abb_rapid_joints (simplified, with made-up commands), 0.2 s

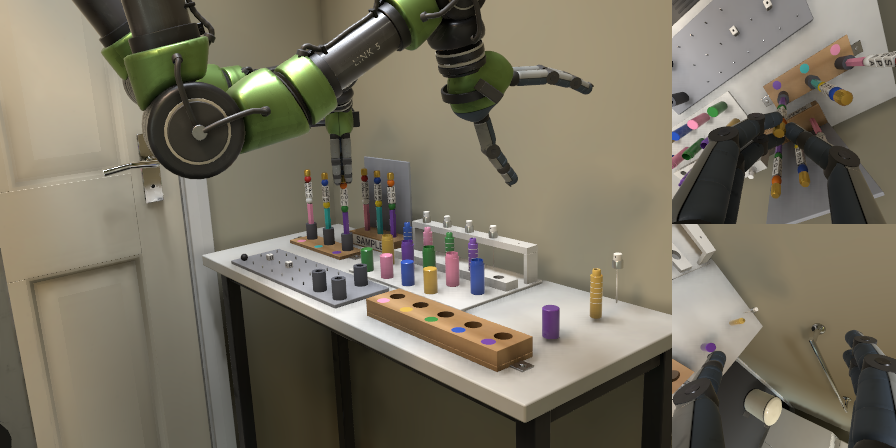R joints 16 2 118 9 -104 13, 578 -348 300, 78 -24 -58, 47 -39 79, 126, tips 0 -75 146, 12 74 147, -12 74 147. L joints -6 24 72 -34 -76 -118, 654 225 167, 0 -1 -100, 59 81 -1, 0, tips 0 8 144, 12 -10 146, -12 -5 145. Torso joints 779. Base. Camera -174 -952 416, 55 80 -24, 81 -58 -7
T_ROB_R: MoveAbsJ [16.2,2.2,117.7,9.0,-103.8,13.4], v10, fine, tool0;
T_ROB_R: g_MoveTo 126.1;
T_ROB_R: Set_thumb [0.0,-74.9,145.6];
T_ROB_R: Set_index [11.5,73.7,146.7];
T_ROB_R: Set_middle [-11.5,73.7,146.7];
T_ROB_L: MoveAbsJ [-5.6,24.2,71.7,-34.5,-75.7,-118.0], v10, fine, tool0;
T_ROB_L: g_MoveTo 0.0;
T_ROB_L: Set_thumb [0.0,8.2,144.4];
T_ROB_L: Set_index [11.5,-10.3,146.3];
T_ROB_L: Set_middle [-11.5,-5.4,145.3];
Set_torso [779.4];
Set_base [0.0,0.0,0.0];

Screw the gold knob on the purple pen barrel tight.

T_ROB_R: Set_index [11.5,73.6,146.8];
T_ROB_R: Set_middle [-11.5,73.6,146.8];
T_ROB_L: MoveAbsJ [-3.9,21.1,76.4,-25.9,-66.2,-137.4], v200, fine, tool0;
T_ROB_L: g_MoveTo 0.5;
T_ROB_L: Set_thumb [0.0,-1.8,140.4];
T_ROB_L: Set_index [11.5,-0.3,142.3];
T_ROB_L: Set_middle [-11.5,-3.1,144.6];
Set_base [0.0,0.1,0.0];
